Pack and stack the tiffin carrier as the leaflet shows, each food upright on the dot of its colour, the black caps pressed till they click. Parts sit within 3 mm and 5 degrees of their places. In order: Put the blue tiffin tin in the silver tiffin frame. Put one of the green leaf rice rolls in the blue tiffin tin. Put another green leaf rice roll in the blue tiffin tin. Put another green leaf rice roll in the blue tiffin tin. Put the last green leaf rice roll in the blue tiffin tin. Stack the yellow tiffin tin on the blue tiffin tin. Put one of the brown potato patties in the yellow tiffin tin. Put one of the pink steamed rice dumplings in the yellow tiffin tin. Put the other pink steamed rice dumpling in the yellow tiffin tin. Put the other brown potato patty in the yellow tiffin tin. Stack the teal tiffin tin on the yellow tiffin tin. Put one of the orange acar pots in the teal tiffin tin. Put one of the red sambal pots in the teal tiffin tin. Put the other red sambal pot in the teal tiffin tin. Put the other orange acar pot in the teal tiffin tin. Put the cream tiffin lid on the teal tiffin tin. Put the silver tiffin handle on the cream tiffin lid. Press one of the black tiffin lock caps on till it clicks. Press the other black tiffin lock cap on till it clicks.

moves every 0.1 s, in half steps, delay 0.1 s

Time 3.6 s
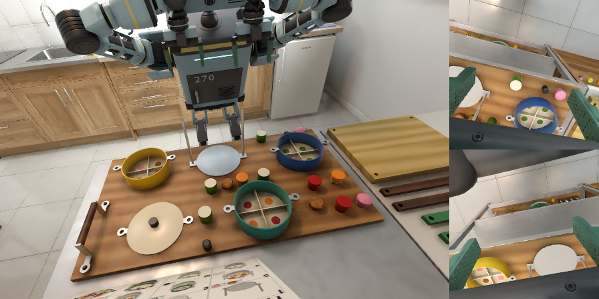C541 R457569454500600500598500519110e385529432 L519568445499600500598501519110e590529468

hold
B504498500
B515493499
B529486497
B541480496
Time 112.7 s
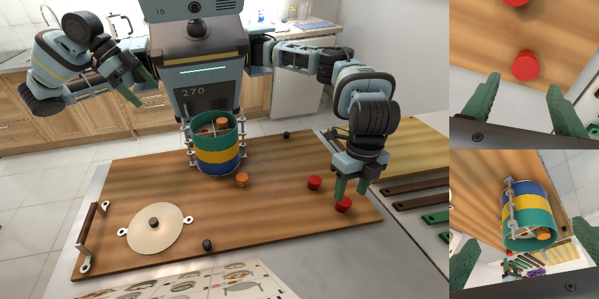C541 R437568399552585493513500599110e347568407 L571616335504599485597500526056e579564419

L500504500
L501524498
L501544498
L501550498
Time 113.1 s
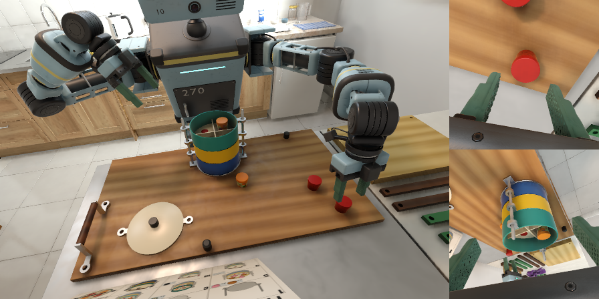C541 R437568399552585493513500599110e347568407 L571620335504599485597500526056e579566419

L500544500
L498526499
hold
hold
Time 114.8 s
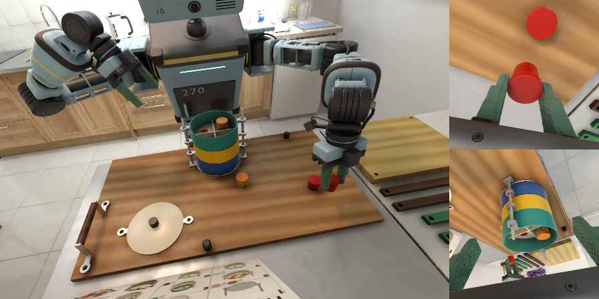C541 R437568399552585493513500599110e347568407 L558608343506599485592500539036e583558423

Re500498500 L417452552502478501500e493466500
L416454554502476501500
L414456554500476500500
L415458552500478500500
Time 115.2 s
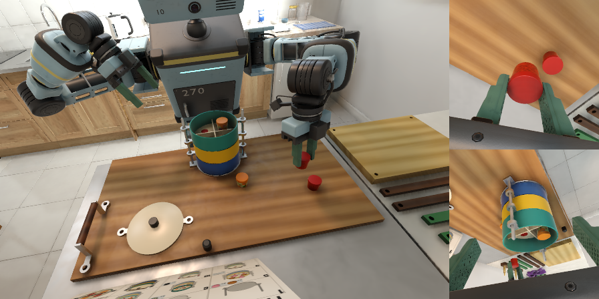C541 R437568399552585493513500599110e347568408 L539598354508599486584501555036e580551423

L415460552502478501500
L414460554502478501500e464464486
L415462552502478501500e459462486
L415462552500476500500
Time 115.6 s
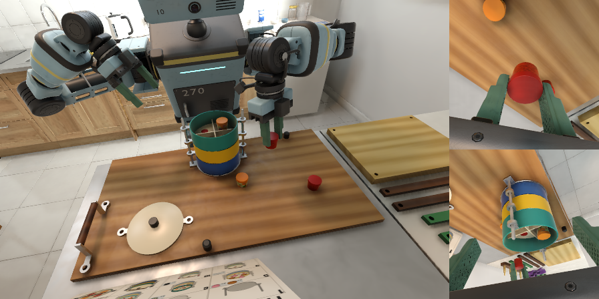C541 R437568399552585493513500599110e347568408 L523590364510599487575501566036e575546421

L414464554500476500500
L414470554502480501500
L418478550502482501500
L438498539500486500500
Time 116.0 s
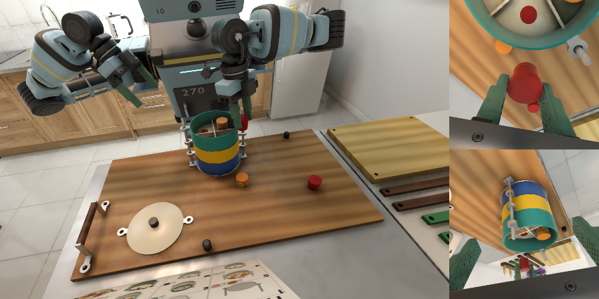C541 R437568399552585493513500599110e347568408 L502582378512599490562501579036e562537416

L458514525
L480514513e488496497
L495506504
hold
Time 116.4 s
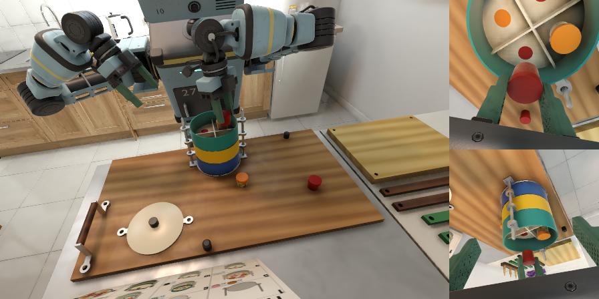C541 R437568399552585493513500599110e347568408 L494583382513599490558501582036e558536415

hold
L498518496
L496536495
L498550496
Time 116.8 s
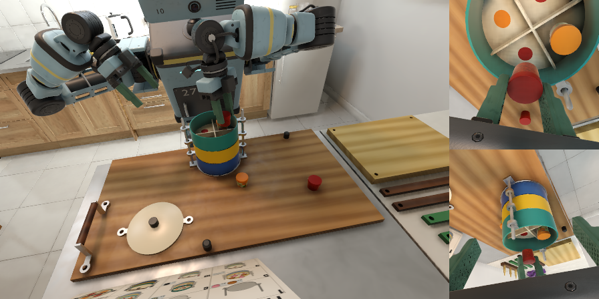C541 R437568399552585493513500599110e347568408 L494585382512599490558501581036e558537415

L501552498
L500546500
L500534500
L500520500
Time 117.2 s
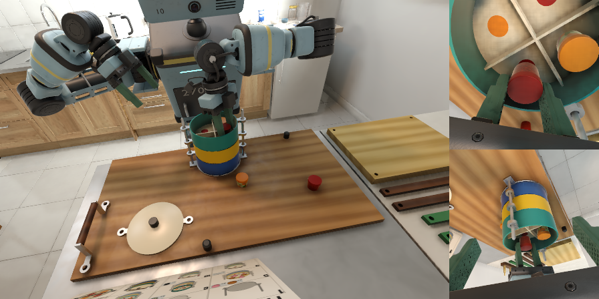C541 R437568399552585493513500599110e347568408 L493596382512599490558501581036e559544413

L500510500500498500506
L500504500
hold
hold
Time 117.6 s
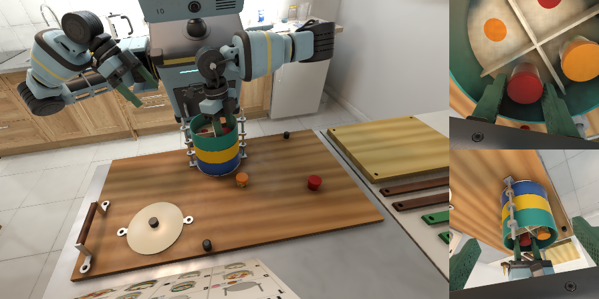C541 R437568399552585493513500599110e347568408 L493598382513599490557501582042e559544412

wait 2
L500472500
L503444499
L509442496e503468514
L523458491502502501513
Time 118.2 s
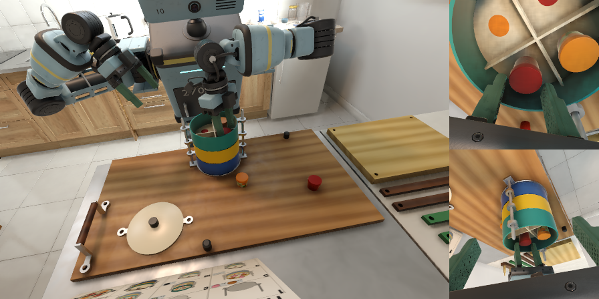C541 R437568399552585493513500599110e347568408 L494592381512599490557501582042e559542413

L549482479
L574506469502500504500
L587526463504498505500
L590532462504500505500
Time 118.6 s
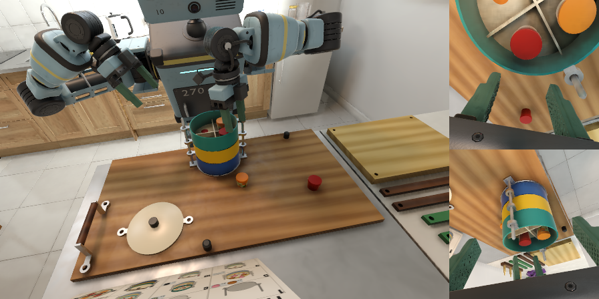C541 R437568399552585493513500599110e347568408 L503588377511599491558501582055e566541417

L590536462504500505500e556530524
L590538462504500505500e549526524
L588538461504500505500
L587540463504500505500
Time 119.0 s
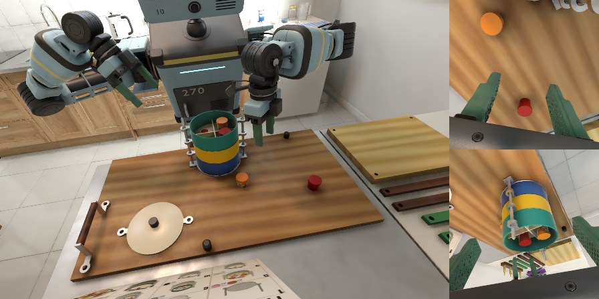C541 R437568399552585493513500599110e347568408 L526597368507600495558500582055e580550423

L587542463504500505500
L585546464504500505500
L582548464504500505500
L577550468503500507500e515524507
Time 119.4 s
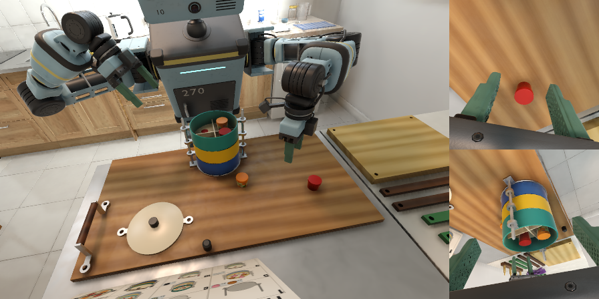C541 R437568399552585493513500599110e347568407 L542605361503600498558500582055e585556425

L561550475
L542546482
L520528491500500500500
hold
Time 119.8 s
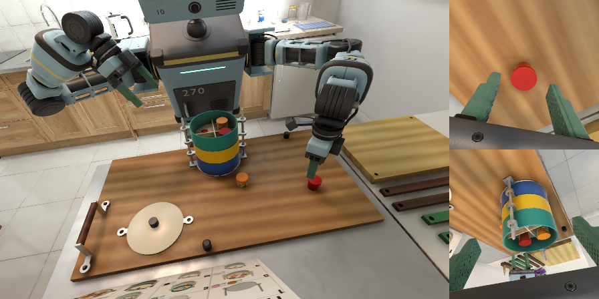C541 R437568399552585493513500599110e347568408 L556616356500600500558500582055e587561426

hold
hold
L500522500500498500500
L500546500
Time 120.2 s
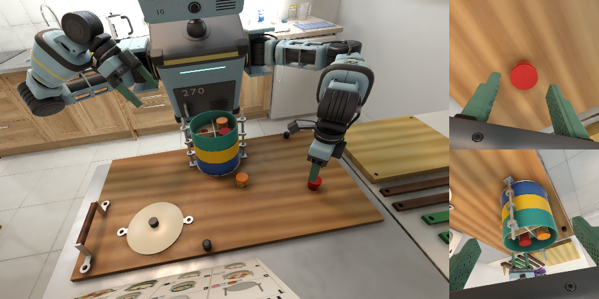C541 R437568399552585493513500599110e347568408 L557617356500600500558500582055e587562426

L500554500
L500544500
L499526502
hold
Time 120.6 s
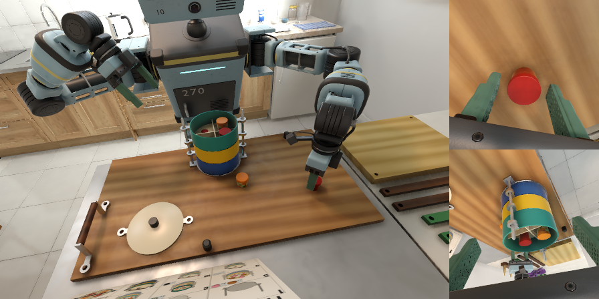C541 R437568399552585493513500599110e347568408 L557627356500600500557500582055e587566426

L500500500
L500500500500500500479
hold
hold
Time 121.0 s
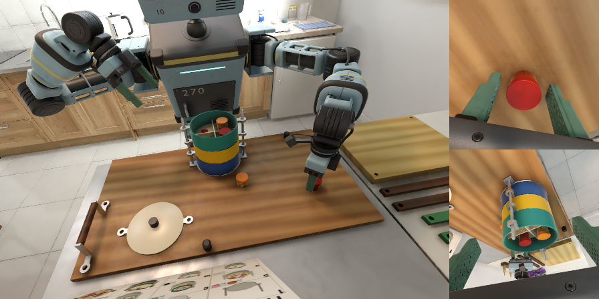C541 R437568399552585493513500599110e347568408 L557628356500600500557500582047e588567426

hold
hold
hold
L500468500
L499436502e499464502
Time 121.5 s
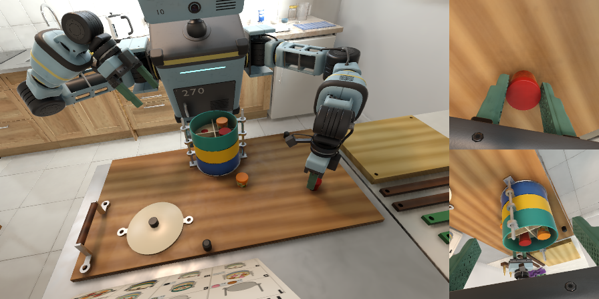C541 R437568399552585493513500599110e347568408 L557625356500600500557500582037e588566426

L487414506
L473412513
L451420526
L433430535
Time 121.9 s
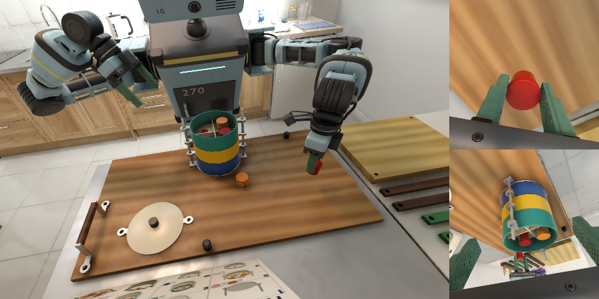C541 R437568399552585493513500599110e347568408 L553609358500600500557500582037e587559426

L420440540
L415446541e479462492
L414454542e476464489
L410456545
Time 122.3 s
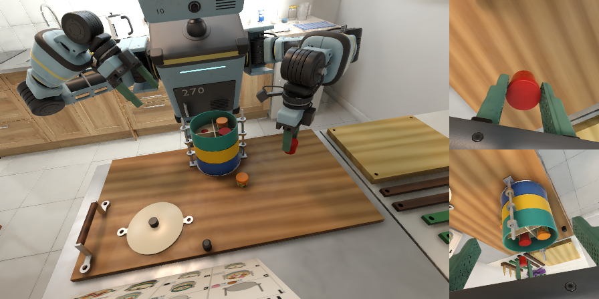C541 R437568399552585493513500599110e347568408 L533595367500600499557501582037e583550425

L410460545503502499500
L410458545
L410462545
L410462545500500500500
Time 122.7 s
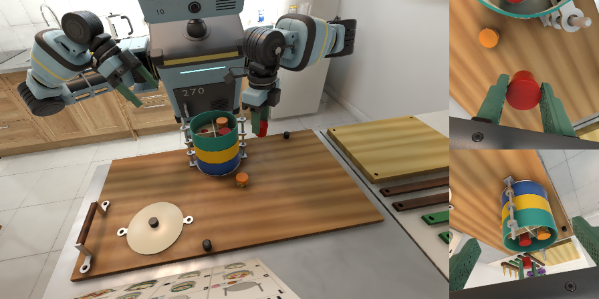C541 R437568399552585493513500599110e347568408 L513586377500600500558500582037e574544421

L408464544e447464483
L407466545e443462485
L407470545
L407476545
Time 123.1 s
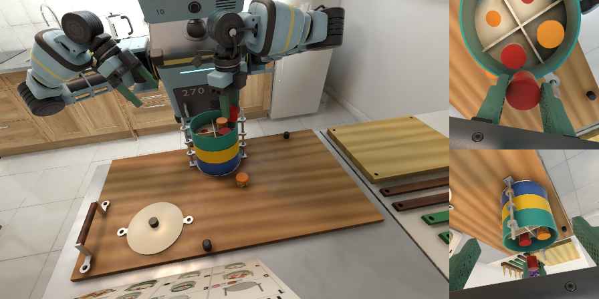C541 R437568399552585493513500599110e347568408 L495579386500600500558500582037e565538418

L410488545
L418502540
L442526527500502500500
L469540516
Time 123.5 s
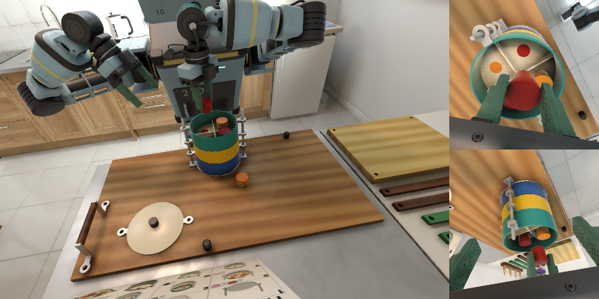C541 R436568399552585493513500599110e347568408 L475579395501600500558500581037e549534413

L489530507
L497510501
hold
L500500500
L500502500
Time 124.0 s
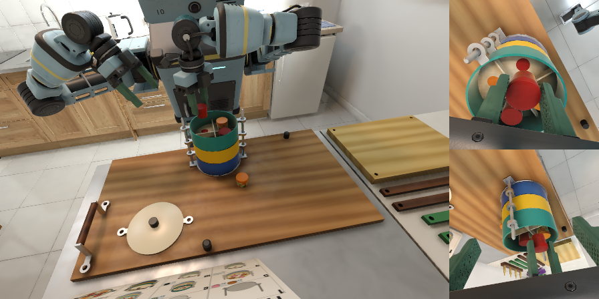C541 R437568399552585493513500599110e347568408 L474583396500600500558500581037e548536412

L498518499
L498536499e500510496
L497548501
L500552500
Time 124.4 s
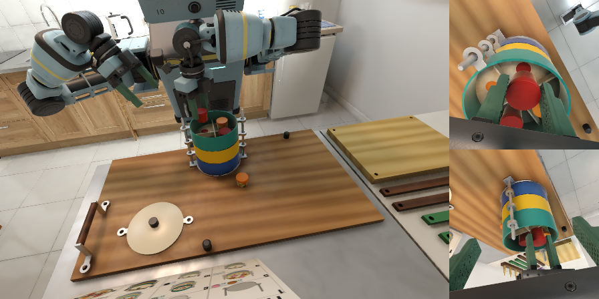C541 R437568399552585493513500599110e347568408 L473590396500600500558500581037e548538411

L500546500
L500534500
L500520500
L500512500500500500506
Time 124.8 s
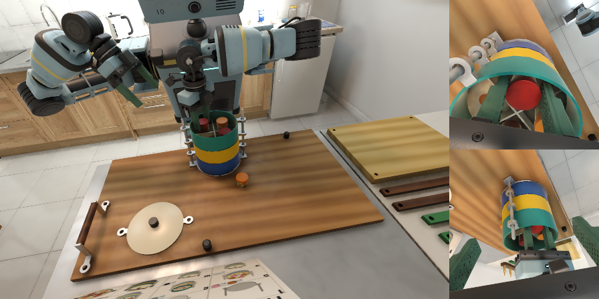C541 R437568399552585493513500599110e347568408 L473598396500600500558500581037e548542410

hold
hold
hold
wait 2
L500472500
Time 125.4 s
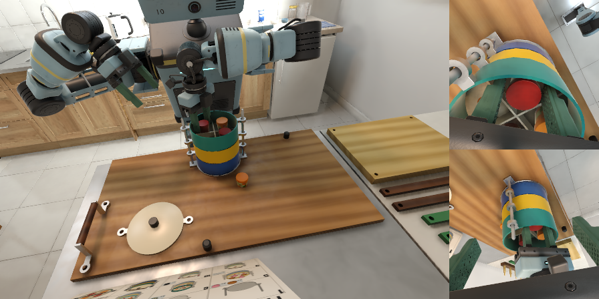C541 R437568399552585493513500599110e347568408 L473598396500600500558500581043e548542410

L501444498500500500513
L505434492500504500500
L512442481500510500500
L526462459500526500500e513494506
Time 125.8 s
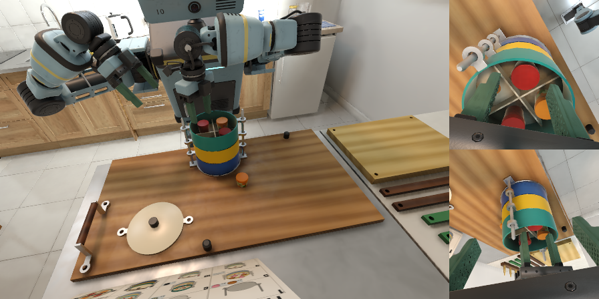C541 R437568399552585493513500599110e347568408 L474586394500600500561500579056e549538412

L537482438500544500500e518508502
L543498428500554500500e517520496
L544506426500556500500
L547508430500556500500
